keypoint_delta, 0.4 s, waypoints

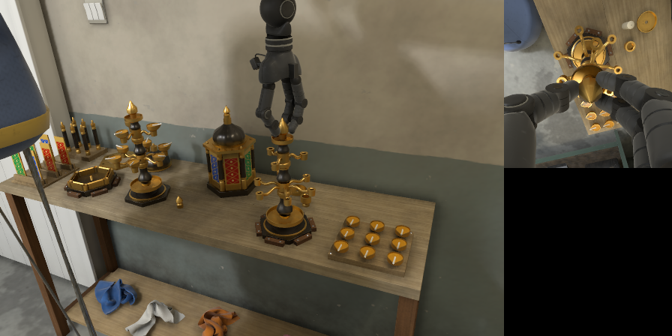R 50 347 933, 0 100 0, 73 0 68, 17, tips 0 -21 176, 15 19 177, -15 19 178. Camera 643, -3 44 90, 100 6 0

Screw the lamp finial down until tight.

R501500501510501508489501488t500522490i500485495m500482493
